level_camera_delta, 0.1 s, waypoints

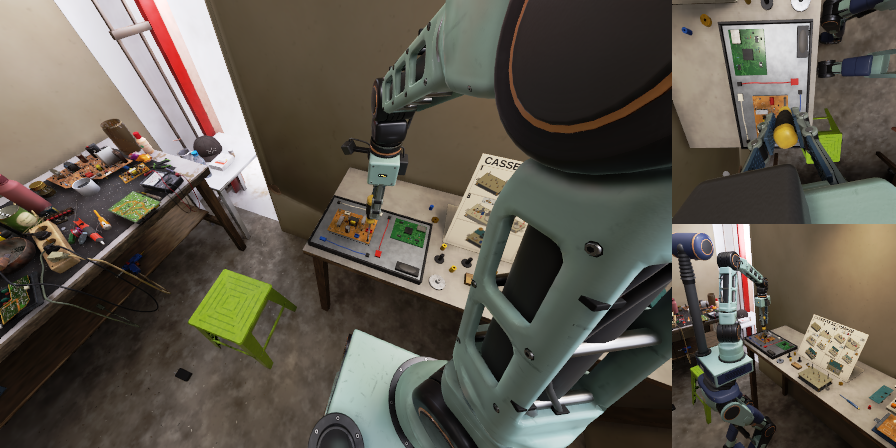R 107 460 400, 3 100 0, -14 0 -99, 28. Base. Camera 1462, 0 80 60, 100 0 0

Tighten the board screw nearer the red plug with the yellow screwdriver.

R500502501500500500492 B500500500
